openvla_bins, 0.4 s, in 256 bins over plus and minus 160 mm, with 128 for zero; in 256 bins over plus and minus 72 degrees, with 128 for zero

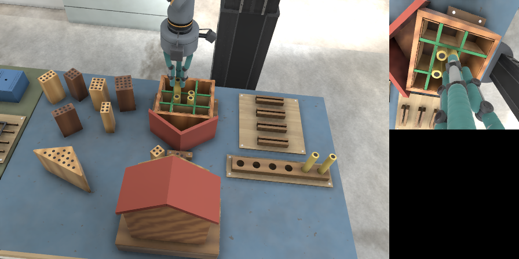R -52 -150 961, -7 57 82, -82 -50 28, 19. Base. Camera 1666, 6 -58 -81

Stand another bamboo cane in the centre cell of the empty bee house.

126 147 155 128 128 128 19 128 128 128
